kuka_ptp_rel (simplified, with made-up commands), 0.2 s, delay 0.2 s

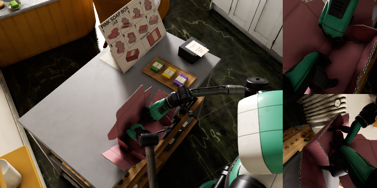R joints 50 47 -52 108 55 -46 -53, 572 -103 783, 64 -8 -77, 6 100 -6, 0, tips 14 39 123, 21 51 126, 3 49 124, -12 46 120, -27 49 109. L joints 41 19 -41 103 21 -76 17, 540 24 758, 4 4 -100, -88 47 -1, 55, tips 17 -11 124, 21 -80 125, 4 -82 125, -12 -83 122, -27 -85 109. Torso joints 179. Base. Camera 173 475 1904, 36 -47 -81, -80 -60 -1

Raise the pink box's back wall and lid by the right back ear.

R: PTP_REL {A1 0.85, A2 -0.99, A3 -0.18, A4 -2.09, A5 1.55, A6 -0.05, A7 -2.16}
L: PTP_REL {A1 0.58, A2 -0.47, A3 0.10, A4 -1.11, A5 -0.21, A6 0.31, A7 -0.01}
L: GRIP(56.9)
L: SET_thumb({thumb_x -0.9, thumb_y 0.4, thumb_z 0.1})
